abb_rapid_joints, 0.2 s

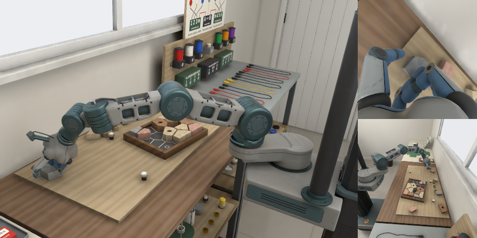R joints -38 -6 67 43 31 41 108, 742 433 51, 55 -2 -84, -3 -100 0, 84, tips 0 -52 157, -23 0 97, 0 52 157, 15 0 130. Torso joints 566. Base. Camera -81 1128 719, 41 -81 -42, -88 -48 6
MoveAbsJ [-37.7,-6.0,66.6,42.9,31.3,41.4,108.2], vmax, fine, tool0;
g_MoveTo 84.2;
Set_thumb [0.0,-51.6,157.4];
Set_index [-22.8,0.0,97.0];
Set_middle [0.0,51.6,157.5];
Set_ring [14.7,0.0,129.6];
Set_torso [565.5];
Set_base [0.0,0.0,0.0];

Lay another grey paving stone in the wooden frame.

MoveAbsJ [-37.6,-6.1,66.9,43.3,30.9,40.7,108.7], vmax, fine, tool0;
g_MoveTo 83.9;
Set_thumb [0.0,-51.9,157.3];
Set_index [-23.4,0.0,99.0];
Set_middle [0.0,52.0,157.3];
Set_ring [17.2,0.0,127.0];
